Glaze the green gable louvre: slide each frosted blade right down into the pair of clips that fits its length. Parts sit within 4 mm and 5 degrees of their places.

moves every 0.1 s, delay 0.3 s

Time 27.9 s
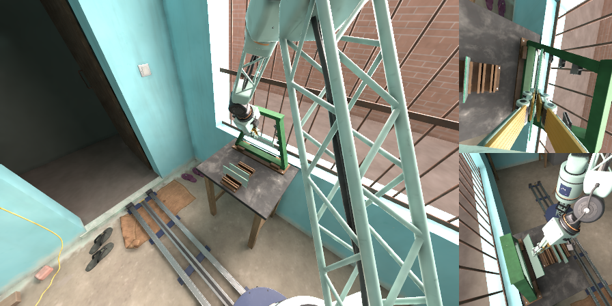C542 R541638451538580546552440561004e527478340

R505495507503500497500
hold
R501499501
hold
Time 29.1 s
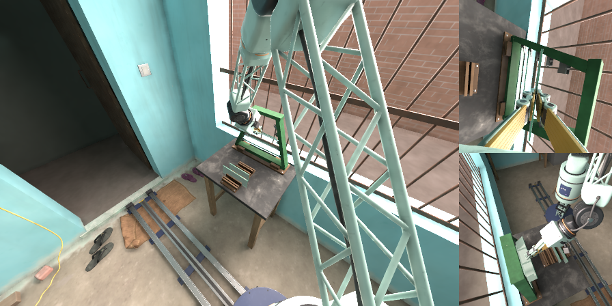C542 R546638458546570555545429554004e525483345

R507512509
R509514510501500499500
R509514511
R508512510
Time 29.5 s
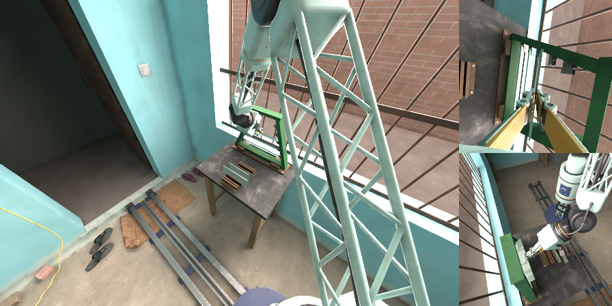C542 R549644461545570555545429554004e525487348

R507511508
R505507506
R503504504
hold
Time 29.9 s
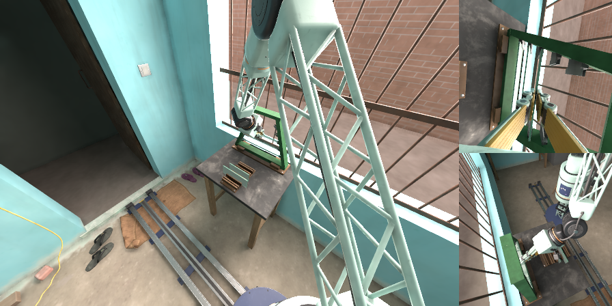C542 R553650466546570555545428553004e527492354

R500500500
hold
R500500500500500500500
hold
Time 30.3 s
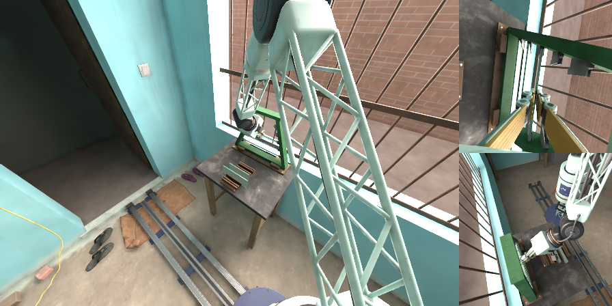C542 R554652467546570555545428553004e528495356

R501500500499500500518
hold
R500500500500500500500
R500500500
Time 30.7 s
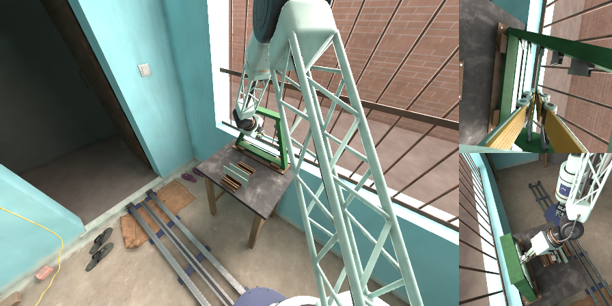C542 R554652467546570555545429554004e528495356

hold
hold
R499499499
R495493495
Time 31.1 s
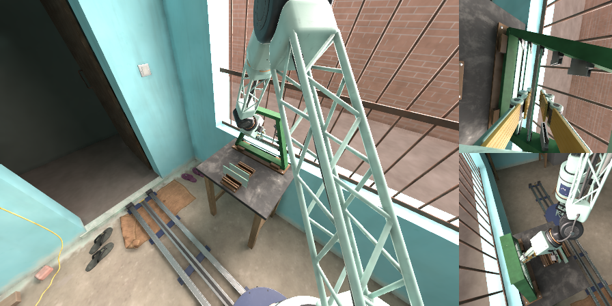C542 R554652467546570555545429554024e528494356

R490487488
R482483477498500502500
R474485469495500504500
R471492464492501506500
R470502463488501509500
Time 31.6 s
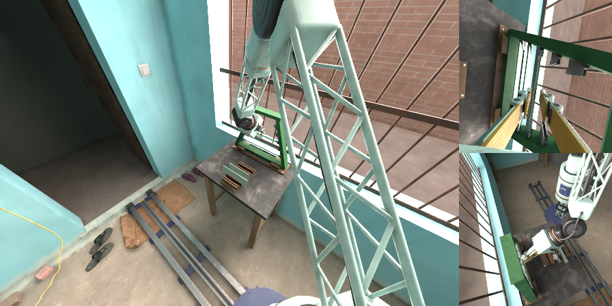C542 R552650466546570555545429554024e527492353

R471507465486500510500
R472510466486500511500
R472512467486500511500
R473514468486500511500
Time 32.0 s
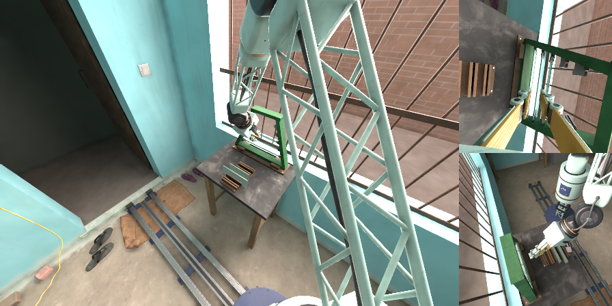C542 R540645450539579548551438560024e524482343

R473516468486500512500
R473519468486500512500
R473521468486500512500
R473525469486500512500
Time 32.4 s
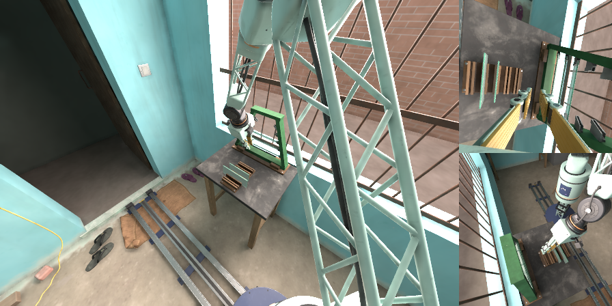C542 R527649435527591532558458570024e523479340

R474529469485500513500
R476532472486500512500
R482531480490500509500
R489527487494500506500
